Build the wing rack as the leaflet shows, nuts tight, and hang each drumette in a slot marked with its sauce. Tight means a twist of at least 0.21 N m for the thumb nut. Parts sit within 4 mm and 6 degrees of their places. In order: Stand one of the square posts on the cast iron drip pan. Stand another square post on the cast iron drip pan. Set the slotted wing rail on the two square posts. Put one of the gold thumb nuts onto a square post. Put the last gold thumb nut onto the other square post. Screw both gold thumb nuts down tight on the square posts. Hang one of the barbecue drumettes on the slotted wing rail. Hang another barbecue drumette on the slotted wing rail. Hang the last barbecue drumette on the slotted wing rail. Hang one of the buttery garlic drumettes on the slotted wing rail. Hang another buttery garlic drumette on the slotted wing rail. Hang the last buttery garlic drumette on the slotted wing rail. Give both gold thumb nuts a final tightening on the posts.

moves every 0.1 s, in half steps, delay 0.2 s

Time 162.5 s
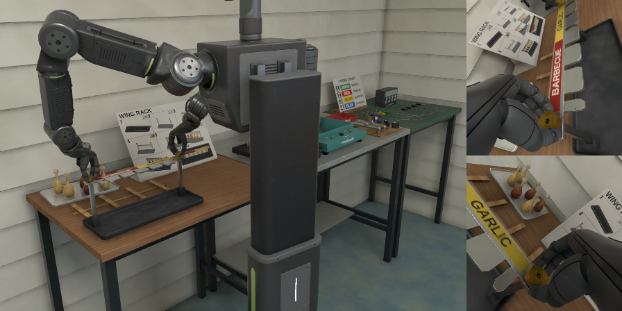C519 R449624633500600500420501560018t512523604i520554605m505552605r492536547l482535542e514546670 L387625574500600500467500406020t514478605i520445605m505445605r492464547l482465543e398514530

Lt499475491i498511497m500511496
Li498511497
R502498502502504500500 L504498500500504500500
R504498500500522500500e483500489 L506498500500522502500m500511495
R504498498500540500500e464490475 L506498500500540502500
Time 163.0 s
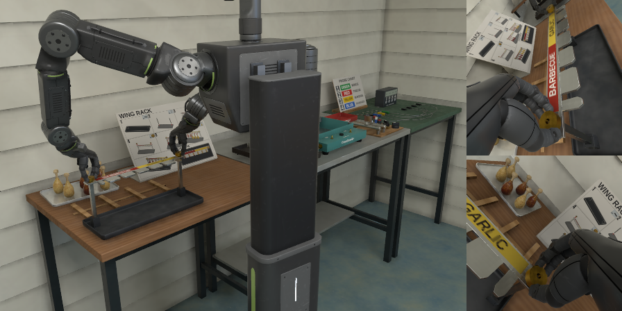C519 R450624633500600500422500562018t512523604i520554605m505552605r492536547l482535542e514547670 L387625574501600500464500407019t514477604i520445605m505446605r492464547l482465543e398514531

R504498498500548500500e456486469 L506498498500548500500
R504498500502544500500e460484471 L504498498500544500500
R504498500502530500500 L502498500500528500500t498475490i499507497
hold
hold
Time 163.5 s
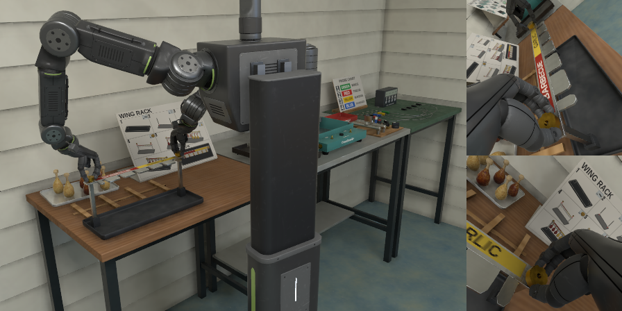C519 R450625633500600500442500581018t511523604i520554605m505553605r492536547l482535542e507545665 L387625574500600500439500421018t515477604i520447604m505446605r492464547l482465543e396514538

hold
Rt506519494i498489496m500494497 Lt496482494i499506498m500509497
Rt502506499i499496499m500498499 Lt499494499i500502500m500503499
R504498500500498500500t500499500i500501500m500501500 Lt500501500i500499500m500499500
Rt500499500i500501500m500501500 L504498500500498502500t500501500i500499500
R504498500500496500500t500499500i500502500m500502500 L502498500500496502500t499501500i500498500m500498500
R502498500500492500500t500498500i500502500m500502500 L502498498500492500500t499501500i500497500m500497500
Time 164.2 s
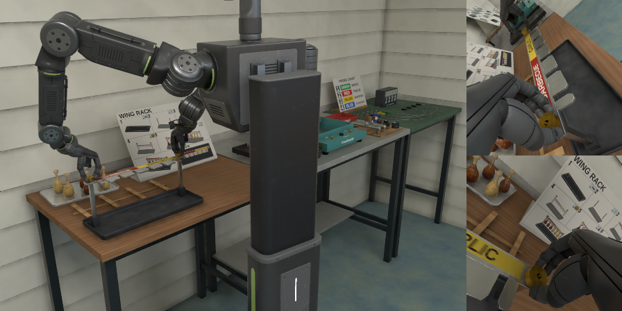C519 R450624633500600500444500583021t511521605i520556605m505554605r492536547l482535542e507545664 L387625574500600500437500422021t516479605i520446604m505444605r492464547l482465543e396514539

R502498498500484500500t500495500i500505500m500506500r500500501l500500501e498480500 L502498498500484500500t499505500i500494501m500494500r500501501l500501501
R502498498500470500500t501494500i500507500m500508500r500498503l501498502 L504498498500472500500t498506500i500493501m500494500l500500502
R502498498500436500500t502496500i500505500r500499505l500499503 L502498500500446500500t497505500r500502505l500501503
R502498498500404500500i500502500r500499503l500498503 L502498498500424500500t498502500i500497500r500501504l501502505
R504498500500382502500r500500502l500499504 L502496498500410502500
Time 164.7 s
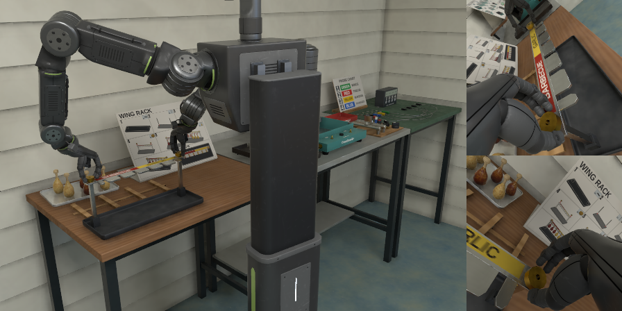C519 R449624633500600500429500570035t511515605i520563605m505562605r492534550l482534544e509541666 L387625574500600500453500412035t514485605i520438605m505437605r492465549l481465545e397514534

R506498498498378502500r500500502e546450525 L502496498500408502500i500499500r500500502l500500502
R506496498498396502500l501500503 L504498498500422500500l500500502
R504496500498420500500r500500502 L504500498500442500500r500500502
R502498500500436500500 L504500498500454500500
R502498500500442500500r500500502l500500501 L506500500500458500500r500500502
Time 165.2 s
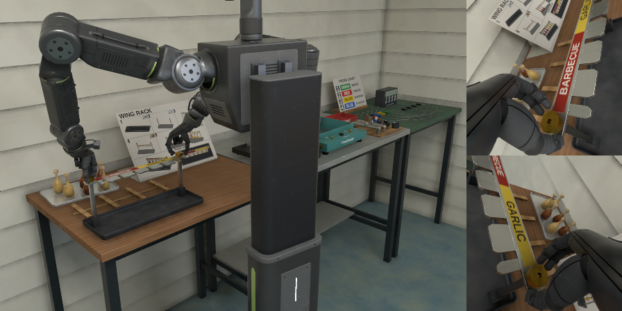C519 R450624633500600500400500501036t512515604i520564605m505563605r492534553l482533549e517531671 L386624574500600500511500401036t513486605i520437605m505437605r492466553l482467549e403519512

R502498498500430500500 L506500504500466500500
R502498498500406500500
R504498502500410500500e453468457
R504498502500442500500 L502498500
hold
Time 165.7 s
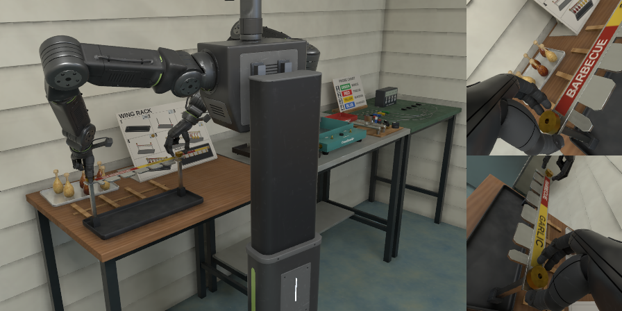C519 R449624632499600501417500445036t512515604i520564605m505563605r492534555l482533550e510522664 L387625574500600499535499406036t513486605i520437605m505437605r492466555l482467550e408529501

hold
hold
hold
hold
hold
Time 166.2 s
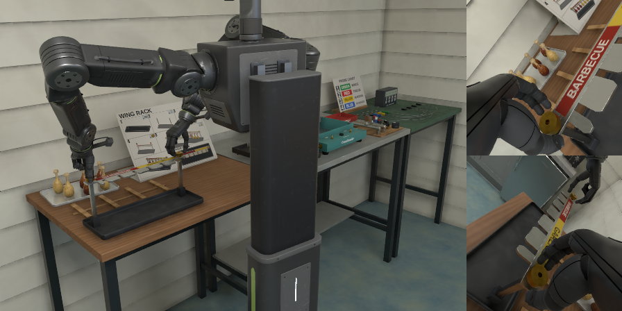C519 R450624633500600500427500431036t512515604i520564605m505563605r492534555l482533550e509522663 L387624574500600499535499406036t513486605i520437605m505437605r492466555l482467550e408529501

R502500500
R502500500
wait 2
R502500496t500503500i500497500m500498500 Lt499496500i500503500m500503500
R502500494t500505500i500495500m500495500 L502500498t499494500i500505500m500505500
Rt500505500i500495500 Li500505500m500505500
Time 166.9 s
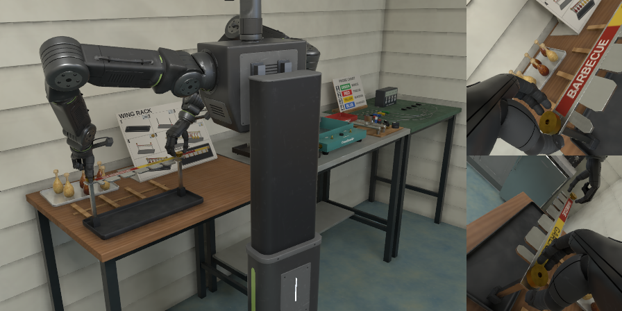C519 R449624633500600500427500431036t512515604i520563605m505563605r492534555l482533550e509522663 L387624574500600499535499406036t513485605i520437605m505437605r492466555l482467550e408529501

Rt500505500i500495500m500495500 Lt500495500i500505500m500505500
R504498498t500504500i500495500m500495500 Lt500495500i500505500m500505500
Rt500499500i500495500m500495500 Lt500498500i500505500m500505500
Rt500499500i500499500m500495500 L504498500t501495499i500502500m500502499
R502498500500502500500t501507498i500497499m500498499 Lt502485496i499506498m500506497r500500499l500500499
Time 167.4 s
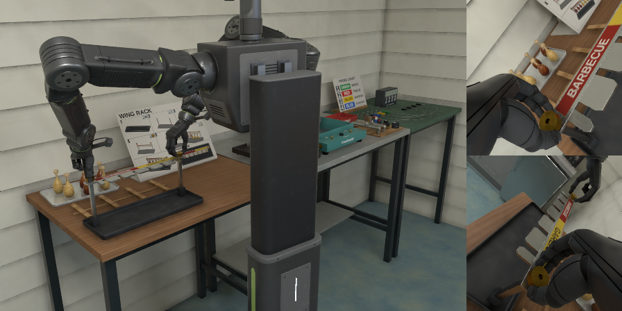C519 R449625632500600500427500431023t512520605i520556606m505555605r492534555l482533550e509522663 L386625574500600500535499406023t512480605i520444606m505445606r492466555l482467550e408529501

Rt501517496i499493498m500494497r500500498l500500498 Lt502476491i498510496m500510495r500500497l501500498
Rt502520494i499491497m500493496 Lt502474490i498512496m500511495
R504498498t502518495r500500497l501500498 Li498513496m500512495r500500498l501500498
Rt502519495i498490497m500492497l501500498 L504498500502502500500r500500498l500500498
Rt502519494r500500498 Lr500500498l500500498
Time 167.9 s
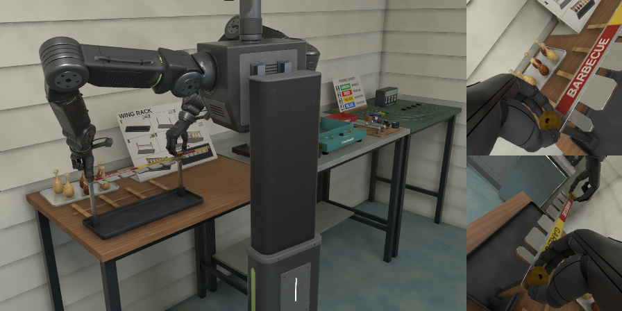C519 R449625632500600500427500432020t513522604i520555605m505554605r492534553l482533548e509522663 L386625574500600499535499406020t512477604i520444605m505445605r492466552l483467548e408529501

R504498498500502500500r499500498l500500498 L506498500500504500500t503475491r500500498l500500498
R504498498500504500500t502520494i499490497r499500498l500500498
R504498500500506500500m499491497r500500498 L504498500500506502500r500500498l500499498
R502498500500516500500t503521493i499489497r500501498l500501498 L504498498500516502500
R502498500500526500500m500491496r500501498 L504498498500526500500
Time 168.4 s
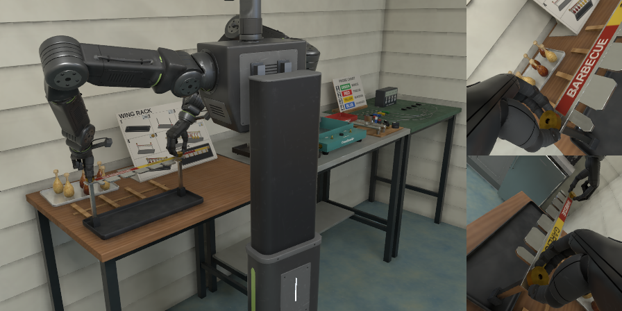C519 R449625632500600500425500434020t512522604i520555605m505554605r492534550l482533545e509522663 L386625574500600500533500406020t513477604i520445605m505446605r492466550l482467545e407528501

R504498498500534500500t503522493m500491496 L504498498500534500500r500499499l500499499
R504498500500538500500t504522492r500501498l500501499 L504498500500538500500
R504498500500538500500t505523492i497489496m500490496 L504498502500540500500t499475491l500499499
R502498500500538502500 L506498502500540500500
R502498500500536502500t509524491i497488496m499488495r500501499l500501499 L506498500500536500500t497475491r499499499
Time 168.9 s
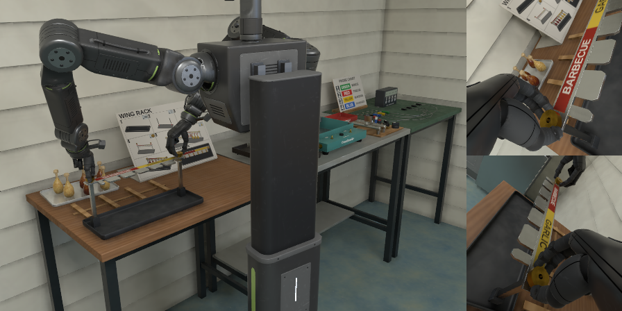C519 R450625632500600500411500454018t509523604i521554605m505554605r492535547l482534543e512524666 L386625574500600500509500400019t516477605i519445605m505446605r492465548l482465543e402517516

R504498498500532500500 L508498499500532500500
R504498498500522500500 L506498498500522500500t496475491m500511496
Rt511524491
Lt495475490i499512496r500499500
hold
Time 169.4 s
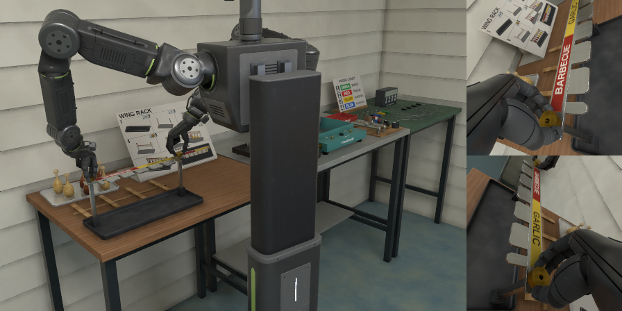C519 R449625632500600500404500473018t508523604i520554605m504554605r492536546l482535542e515527668 L386625574500600500488500401018t516477605i519445605m505446605r491465547l482465543e399514526

hold
hold
Rt512525491 Lt494475490i499511496
hold
R504496500
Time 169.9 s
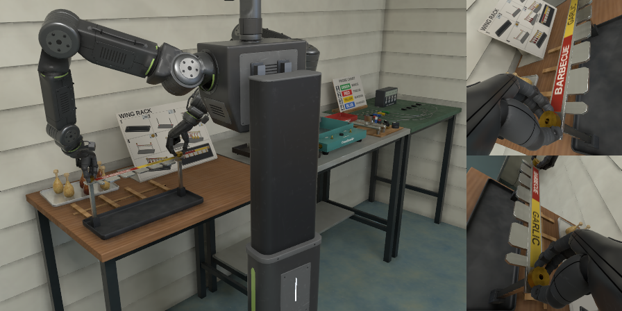C519 R449625632500600500404500473018t509523604i520554605m504554605r492536546l482535542e515527668 L386625574500600500487500401018t515477605i520446605m505446605r491464547l482465543e399514526

hold
hold
R502498500500524500500e509520511 L504498500500522500500
R502498500500544500500t512525490i498487495e521548522 L506498498500542500500
R504498500500552500500e526562526 L506498498500550500500
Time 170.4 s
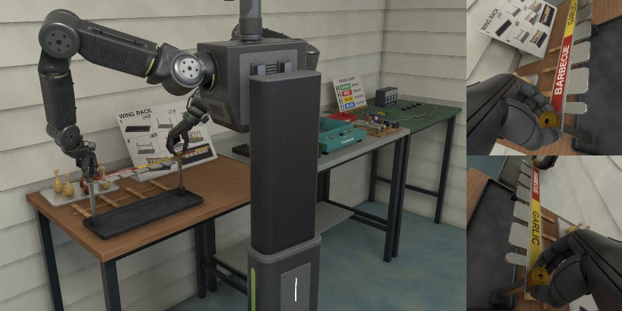C519 R449624632500600500403500477018t510523604i520554605m504554605r492536546l482535542e515528669 L386625574500600500484500401018t514477605i520446605m505445605r491464547l482465543e399513527

R504498500500546500500e525560522 L506498500500546500500t494475490i499510497
R504496498500532502500 L504498498500530498500
Rt513525490i497487495 L504498498
hold
R504498498500502500500
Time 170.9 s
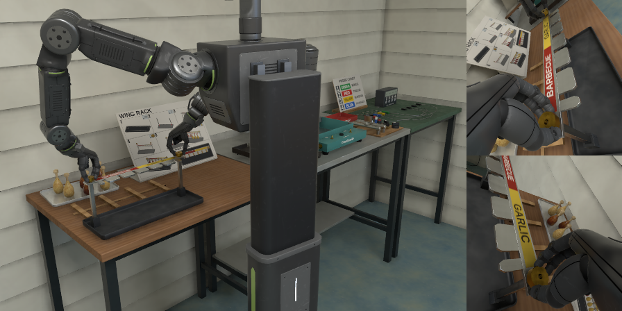C519 R449624632500600500400500506018t509523604i521554605m504554605r492536546l482535542e520539673 L387625574501600500457500410018t514477605i521447605m505445605r491464547l482465543e397513536

Rt515526490
hold
R502496500500504500500 L504498500500504502500
R502496498500516500500e502518502 L504498500500516502500t493475490i498509497
R504498498500530500500e506542502 L504498500500530500500
R504498498500534500500e508556503 L504498500500534500500
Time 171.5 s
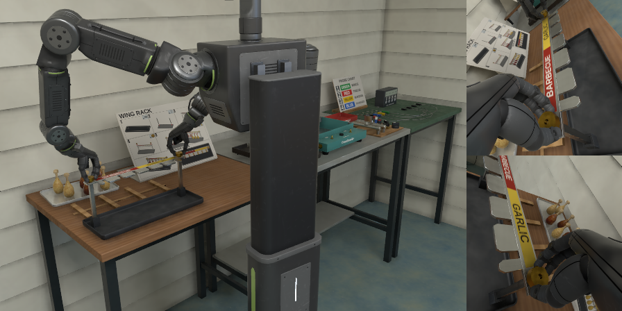C519 R449624632500600500400500507018t510523604i521554605m504554605r492536546l482535542e520539673 L387625574500600500456500410018t514477605i521447605m505445605r491464547l482465543e397513537

R504498498500532500500e510554503 L504498500500532500500
R504498498500522500500
Ri496486495 Lt491475489
L504498500500504500500
hold
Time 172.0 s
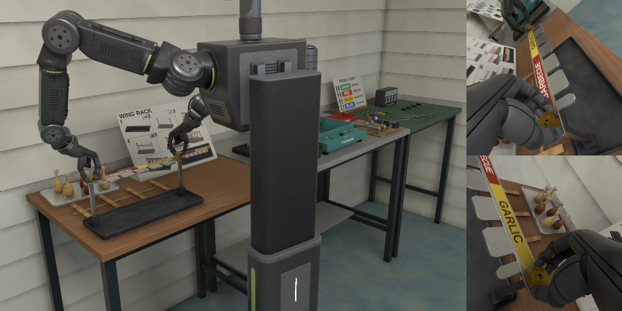C519 R450625632500600500404500526018t509523604i521554605m504554605r492536546l482535542e522548674 L387625574500600500439500420018t515477605i520447605m505446605r491464547l482465543e396513541

hold
R502498500500512500500 L502498500500510500500
R502498502500520500500 L504498498500518500500
R502498502500524500500 L504498498500522500500
R502498500500522500500 L504498498500520500500
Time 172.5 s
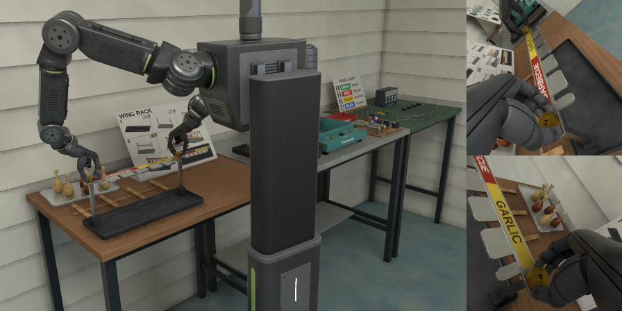C519 R449624632500600500405500531019t508523604i520554605m504554605r492536546l482535542e522549674 L387625574500600500436500424018t515477604i520447605m505446605r491464547l482465543e396514543

R502498498500516502500t516526489m500491496
hold
L502498500
hold
Ri497483494
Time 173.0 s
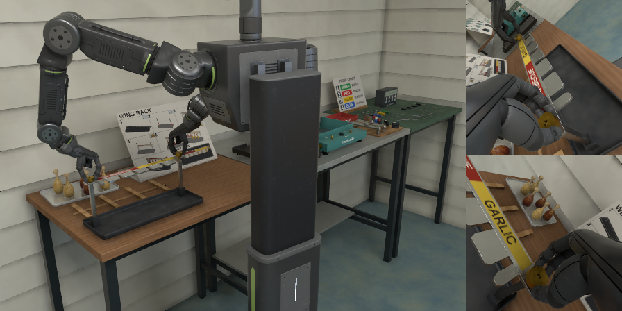C519 R450625633499600500408500540018t508523604i520555605m504552604r492536546l482535542e521551673 L387625574501600500430500429018t515477604i520447605m505445605r491464547l482465543e396514544

R502496498500500500500
R500496494500486500500i498483494m501496499 L502498500500506502500
R498496494500470500500 L502498500500512502500t490475490i499508498m500512495
R498496494500460500500 L502498500500514500500
R499498492500458500500 L502498500500512500500
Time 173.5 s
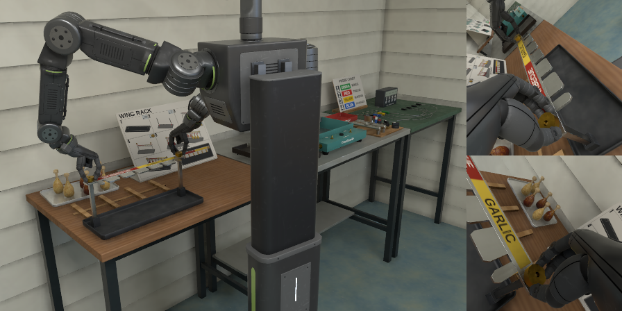C519 R450624634500600500405500530016t513523604i519556606m505549604r492536546l482535542e522550674 L387625574500600499427499431018t515477604i520447605m504446605r491464547l482465543e396514545

R501498492500470500500
R501496490 Li499506498
Rt508525490m500499500
hold
hold
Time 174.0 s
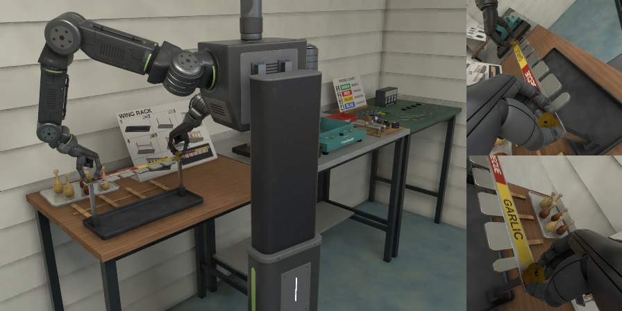C519 R450624634500600501401500515016t516523604i518556606m504548604r492536546l482535542e524547675 L387625574500600499425500434017t515477604i521448605m504446605r491464547l482465543e395514545

R499498490t504513496i500491497m500500499 L502498502502486500500
R499498490498498500500t501500500i500499500m500500499 L502498502502472500500
Rt500499500i500501500m500501500 L502498500500460500500
R501498490498496500500t501499500i500502500m500502501 L500498500500460500500
R503498492498494500500t501499500i500502500m500503501 L500498502500472500500
R503498492500492500500t502499500i500502500m501504501 L500498502i499505498m501514494
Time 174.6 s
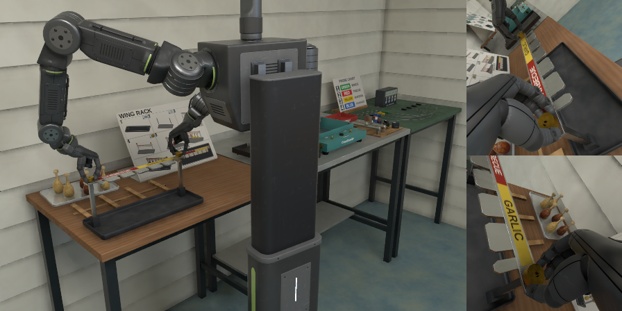C519 R449624634500600501401500514020t514520605i518558606m504548603r492536546l482535542e524547675 L387625574500600499438500422017t512477604i521449605m504445606r491464547l482465543e396514540

R501498492500484500500t500493500i500507500m501514501r500499503l500499503e496482500
R501500492500470500500t498494500i501506500m501516501
R502500496500446500500t498497500i501503500m502515500r500498506l501498505 Lt496476490i498504499m499514494
R504500498500428500500t498500499m501504500r500499503l500500503e496454498
R504498502498434500500t499500500m500498501l500500502e488456493 L502498502500500502500
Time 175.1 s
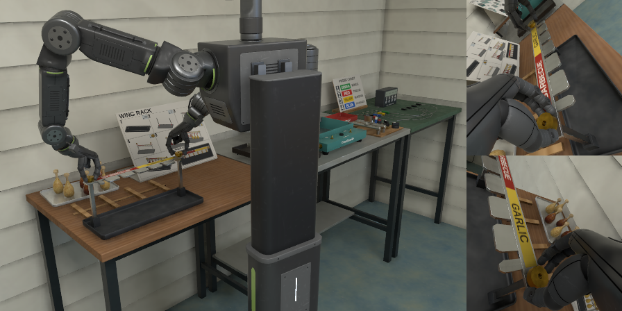C519 R449625632500600501400500495038t514514605i519565606m505566605r492535550l482534546e523543675 L387625574501600500445500416018t510476604i521448605m506443606r491464547l482465543e396514539

R502496502498452502500t499500500i501499499m500496500r500500502l500500501
R502496500498466502500m500498500r500500503l500500501e479462486 Lt497477491i499506498m500516493
R502500498500472500500r500500502l500500501e473460482 L502498500
R504500496500472500500r500500502l500500501
R500500502502476502500l501499502e453446463
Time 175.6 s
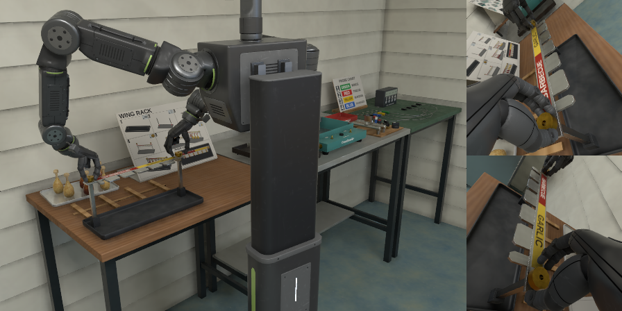C519 R450624632500600500408500460036t513515604i520563605m505564605r492534554l482534548e520534673 L387625574500600500446500416018t510476604i521448605m505444606r491464547l482465543e396513539

R498498504502476502500e487494491 Lt498476491m499515494
R502498502502462500500e551588538
R508498499498444498500
R512498501496436498500
R508498501496454500500
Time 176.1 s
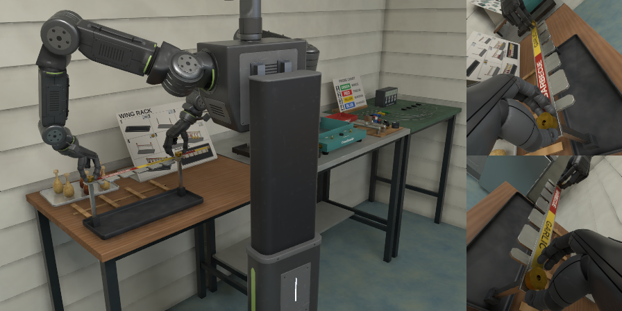C519 R449624632500600502424501435036t513515604i520564605m505564605r492534556l482533550e522540674 L387625574500600500445500416017t510476604i521448605m505443606r491464547l482465543e397513539

Lt499476491m500515493
hold
hold
hold
Lt500476491
